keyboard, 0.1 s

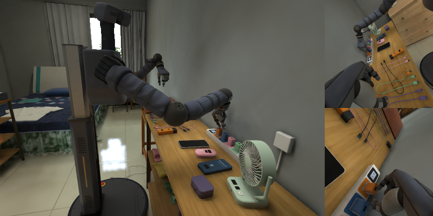R 347 344 853, 41 91 -3, -20 12 97, 12, tips 15 30 123, 15 70 125, 7 43 73, -10 40 65, -21 39 59. L -1 169 1246, 0 100 0, -49 0 87, 28, tips 15 -17 124, 15 -76 125, 6 -43 74, -10 -40 66, -21 -39 60. Base. Camera 442, 1 28 96, 100 -3 0

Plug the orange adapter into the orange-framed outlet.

R> f6 z10 L> x1
